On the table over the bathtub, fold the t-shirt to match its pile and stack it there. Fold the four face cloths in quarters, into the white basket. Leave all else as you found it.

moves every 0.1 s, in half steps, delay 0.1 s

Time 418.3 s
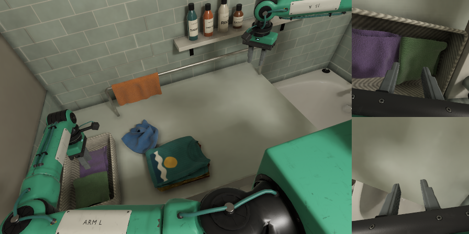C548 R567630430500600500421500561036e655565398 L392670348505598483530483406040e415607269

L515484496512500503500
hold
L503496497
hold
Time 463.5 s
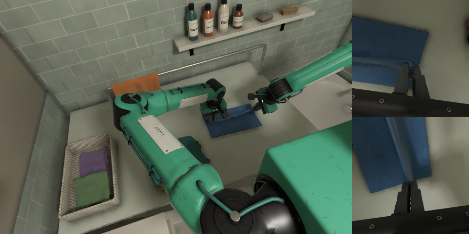C548 R577693420482589542482455588003e666595402 L522693408497599510402500478009e454606349

R509530462512504503500 L504526467504500502500
R509528462512504503500 L506522468504502500500
R510528463512504503500e495534502 L507522470504502500500
R507522470510502502500e495526502 L505518476
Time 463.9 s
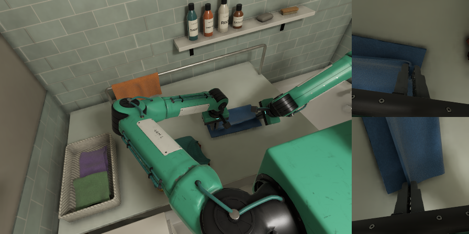C548 R578700412481584550486447584003e666604402 L523698402497599513402500479009e453609348

R505514480508502502500 L502512481
R502506490 L500504491502500501500
hold
L501498498
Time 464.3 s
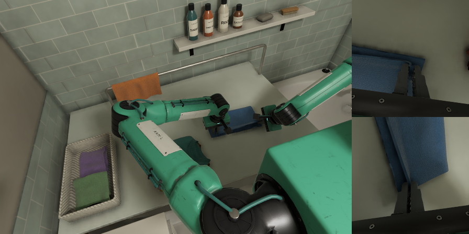C548 R579702410481582553487444582003e666607402 L524700400497599514402500479009e452610347

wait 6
R503500495 L501498494
R503500493 L502500492
R503500493 L502500492
hold
